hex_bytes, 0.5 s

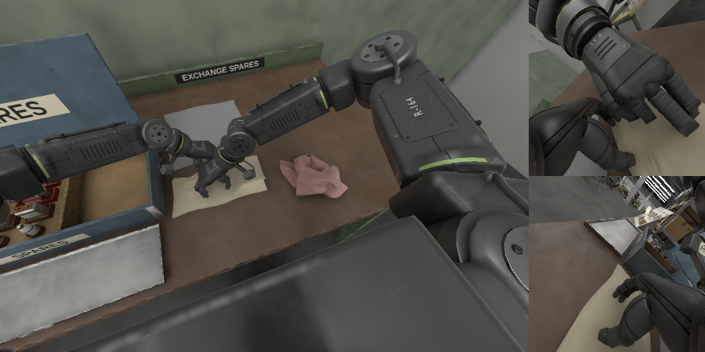R -139 516 272, 0 100 0, -94 0 -34, 50, tips 13 8 104, 20 71 106, 5 71 105, -8 33 56, -18 32 50. L -164 516 347, 0 100 0, -94 0 -34, 50, tips 13 -8 105, 20 -71 105, 5 -71 105, -8 -34 56, -18 -33 50. Base. Head -20 58. Camera 539, 0 85 53, 100 0 0

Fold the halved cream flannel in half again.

80A7FF84580080080060D80080080080080080080080080080080080080080080080C80084E800800800600800800800800800800800800800800800800800800800800800800800800
